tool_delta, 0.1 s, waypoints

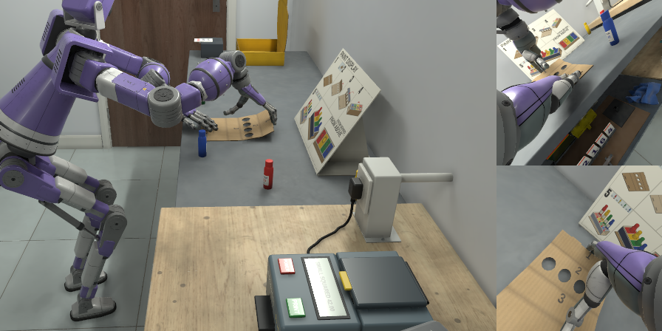R 22 681 1597, -20 98 -4, 97 20 16, 96, tips 15 -36 106, 21 131 106, 4 130 108, -12 131 105. L -189 747 1600, 18 98 -9, -93 19 32, 29, tips 56 -104 74, 27 -143 97, 4 -154 101, -18 -144 97. Base. Camera 1566, 1 47 88, 100 -3 0

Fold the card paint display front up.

R501480489500500500500t499501501i500499501m500500500r500500499 L498506515489500498485t500500500i500500499m499529522r500502503 B500499500
